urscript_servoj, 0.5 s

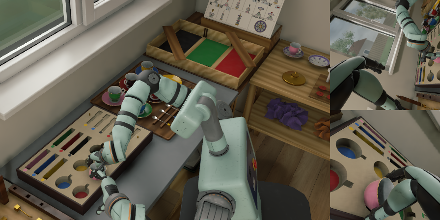R joints 143 29 -107 95 124 -104 163, 561 11 71, 0 0 -100, 76 -65 0, 79, tips 13 -7 104, 20 84 105, 6 85 106. L joints 29 88 49 113 143 -81 -5, 471 311 330, 58 -26 -77, -30 81 -50, 81, tips 13 10 103, 18 -89 104, 3 -90 105. Torso joints 71. Camera 241 1026 1259, 7 -77 -64, -99 -15 7
servoj([2.4883, 0.5059, -1.8593, 1.6525, 2.1622, -1.8138, 2.8402]) # right
rq_move(6) # right
set_thumb([0.013, -0.007, 0.104]) # right
set_index([0.020, 0.084, 0.105]) # right
set_middle([0.006, 0.085, 0.106]) # right
servoj([0.5125, 1.5320, 0.8480, 1.9776, 2.4893, -1.4115, -0.0887]) # left
rq_move(0) # left
set_thumb([0.013, 0.010, 0.103]) # left
set_index([0.018, -0.089, 0.104]) # left
set_middle([0.003, -0.090, 0.105]) # left
set_torso([0.071])

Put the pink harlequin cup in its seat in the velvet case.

servoj([2.4807, 0.5986, -1.8340, 1.8019, 1.9879, -1.7167, 2.9018]) # right
rq_move(7) # right
set_index([0.020, 0.085, 0.105]) # right
set_middle([0.003, -0.089, 0.105]) # left
